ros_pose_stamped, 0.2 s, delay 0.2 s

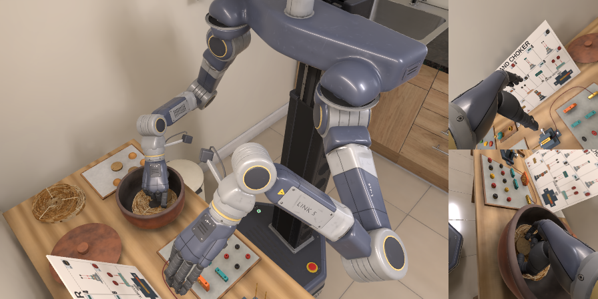R 407 -107 818, 0 0 -100, 50 86 0, 22, tips 17 21 107, 17 72 107, 6 45 63, -10 42 56, -22 42 51. L 492 251 1075, 0 0 -100, -100 0 0, 96, tips 15 12 123, 21 -106 124, 4 -106 125, -13 -107 122, -28 -104 102. Base. Camera 635 554 1713, -40 -58 -71, -81 58 -1
right_pose: {position: {x: 0.4066, y: -0.1066, z: 0.8180}, orientation: {x: 0.262, y: 0.965, z: -0.001, w: 0.001}}
right_gripper: {position: 0.0217}
right_thumb: {thumb_x: 0.0169, thumb_y: 0.0215, thumb_z: 0.1066}
right_index: {index_x: 0.0167, index_y: 0.0715, index_z: 0.1073}
right_middle: {middle_x: 0.0065, middle_y: 0.0447, middle_z: 0.0631}
right_ring: {ring_x: -0.0100, ring_y: 0.0424, ring_z: 0.0559}
right_little: {little_x: -0.0220, little_y: 0.0417, little_z: 0.0507}
left_pose: {position: {x: 0.4921, y: 0.2513, z: 1.0751}, orientation: {x: 0.707, y: -0.707, z: -0.001, w: 0.001}}
left_gripper: {position: 0.0960}
left_thumb: {thumb_x: 0.0151, thumb_y: 0.0120, thumb_z: 0.1231}
left_index: {index_x: 0.0211, index_y: -0.1057, index_z: 0.1242}
left_middle: {middle_x: 0.0040, middle_y: -0.1062, middle_z: 0.1253}
left_ring: {ring_x: -0.0125, ring_y: -0.1069, ring_z: 0.1215}
left_little: {little_x: -0.0281, little_y: -0.1044, little_z: 0.1022}
base: {forward: 0.0000, left: 0.0000, turn_left: 0.000}

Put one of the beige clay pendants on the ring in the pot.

right_pose: {position: {x: 0.4069, y: -0.1070, z: 0.8341}, orientation: {x: 0.262, y: 0.965, z: -0.001, w: 0.001}}
right_gripper: {position: 0.0281}
right_thumb: {thumb_x: 0.0164, thumb_y: 0.0166, thumb_z: 0.1068}
right_index: {index_x: 0.0167, index_y: 0.0762, index_z: 0.1071}
right_middle: {middle_x: 0.0065, middle_y: 0.0448, middle_z: 0.0630}
right_ring: {ring_x: -0.0101, ring_y: 0.0426, ring_z: 0.0558}
right_little: {little_x: -0.0217, little_y: 0.0417, little_z: 0.0506}
left_pose: {position: {x: 0.4920, y: 0.2514, z: 1.0751}, orientation: {x: 0.707, y: -0.707, z: 0.000, w: 0.001}}
